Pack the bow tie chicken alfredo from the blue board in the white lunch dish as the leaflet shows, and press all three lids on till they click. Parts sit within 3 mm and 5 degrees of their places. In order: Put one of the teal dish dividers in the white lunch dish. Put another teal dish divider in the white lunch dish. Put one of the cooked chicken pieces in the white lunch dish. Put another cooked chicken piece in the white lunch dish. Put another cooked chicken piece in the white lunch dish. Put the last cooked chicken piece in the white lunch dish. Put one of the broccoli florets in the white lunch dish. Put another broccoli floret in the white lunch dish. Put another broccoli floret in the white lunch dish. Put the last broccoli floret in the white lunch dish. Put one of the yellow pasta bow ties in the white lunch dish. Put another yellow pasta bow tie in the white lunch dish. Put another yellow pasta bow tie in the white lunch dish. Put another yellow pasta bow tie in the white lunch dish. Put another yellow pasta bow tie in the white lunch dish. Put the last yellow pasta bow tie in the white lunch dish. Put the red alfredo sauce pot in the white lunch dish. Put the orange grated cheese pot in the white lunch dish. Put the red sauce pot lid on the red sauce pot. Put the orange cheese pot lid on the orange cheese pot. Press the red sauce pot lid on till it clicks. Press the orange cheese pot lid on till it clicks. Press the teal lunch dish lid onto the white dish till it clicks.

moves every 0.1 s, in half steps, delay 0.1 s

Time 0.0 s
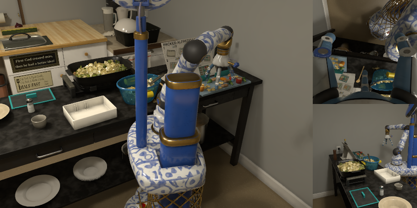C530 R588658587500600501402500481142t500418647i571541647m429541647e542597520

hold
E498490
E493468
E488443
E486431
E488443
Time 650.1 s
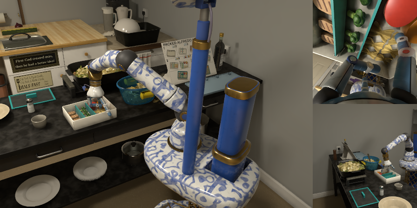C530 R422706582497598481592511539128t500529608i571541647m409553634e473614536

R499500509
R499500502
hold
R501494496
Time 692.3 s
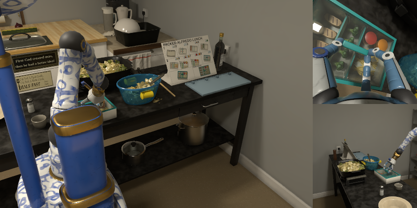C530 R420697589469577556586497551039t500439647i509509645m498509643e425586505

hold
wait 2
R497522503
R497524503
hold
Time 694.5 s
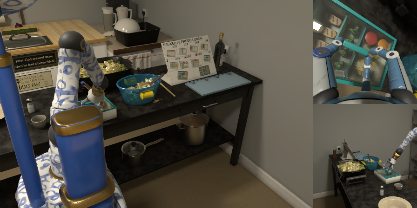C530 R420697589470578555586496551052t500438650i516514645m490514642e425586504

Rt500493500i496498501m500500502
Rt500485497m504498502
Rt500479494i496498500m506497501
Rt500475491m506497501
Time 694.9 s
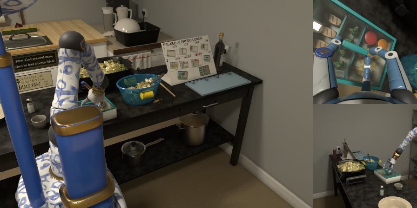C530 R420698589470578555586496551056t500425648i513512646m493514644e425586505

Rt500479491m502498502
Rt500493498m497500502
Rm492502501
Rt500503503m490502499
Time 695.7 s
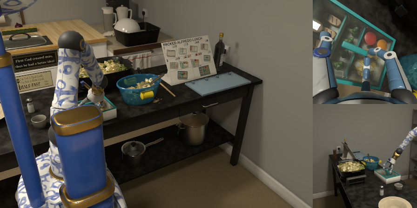C530 R420694590471578556586495551068t500411644i512511646m485514643e424585502

R508414500t500501500i501498500m502497503
R506408495i501497501m505494502
R507410492i501498501m504494501
R507422492i501498500
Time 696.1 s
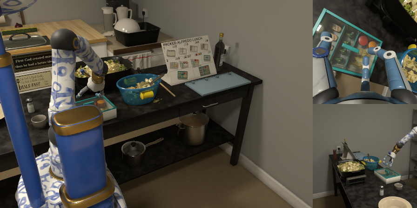C530 R422675589471578556586495551065t500412644i513509647m486510646e421580490

R504444495
R503466499498500499500m500499501
hold
hold
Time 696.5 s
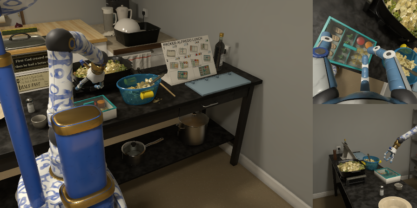C530 R422666588471578556586495551064t500412644i513508646m486509647e420579485

Rm500499500
hold
hold
hold
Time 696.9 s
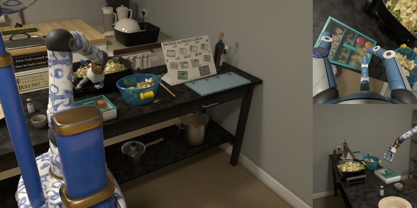C530 R422667588471578555586495551064t500412644i513508646m486508647e420579485

hold
hold
hold
hold
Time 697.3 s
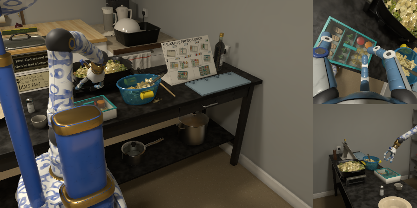C530 R422667588471578555586495551064t500412644i513508646m486508647e420579485

done
